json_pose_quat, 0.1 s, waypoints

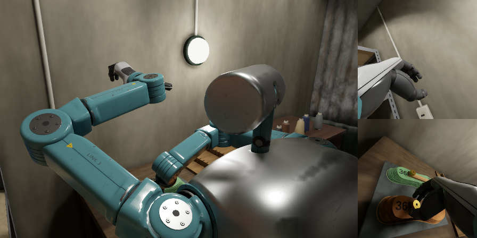R 415 57 73, -1 0 -100, 89 -45 -1, 29, tips 13 25 124, 24 69 125, 6 70 124. L 590 111 470, 84 -1 -55, -53 -24 -81, 31, tips 15 -24 125, 24 -70 125, 6 -70 125. Base. Camera -218 432 614, 78 -55 -30, -58 -82 0
{"right": {"position": [0.415, 0.057, 0.073], "rotation": [0.001, -0.851, -0.525, 0.004], "gripper": 0.029, "thumb": [0.013, 0.025, 0.124], "index": [0.024, 0.069, 0.125], "middle": [0.006, 0.070, 0.124]}, "left": {"position": [0.590, 0.111, 0.470], "rotation": [0.292, -0.690, 0.545, -0.377], "gripper": 0.031, "thumb": [0.015, -0.024, 0.125], "index": [0.024, -0.070, 0.125], "middle": [0.006, -0.070, 0.125]}, "base": [0.000, 0.000, 0.000]}

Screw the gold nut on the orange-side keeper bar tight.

{"right": {"position": [0.413, 0.056, 0.074], "rotation": [0.001, -0.520, -0.854, 0.002], "thumb": [0.015, 0.025, 0.124], "index": [0.024, 0.068, 0.125], "middle": [0.007, 0.069, 0.125]}, "left": {"position": [0.589, 0.110, 0.470], "rotation": [0.295, -0.692, 0.541, -0.376], "gripper": 0.032, "thumb": [0.015, -0.023, 0.125], "middle": [0.006, -0.071, 0.125]}, "base": [0.000, 0.000, -0.001]}
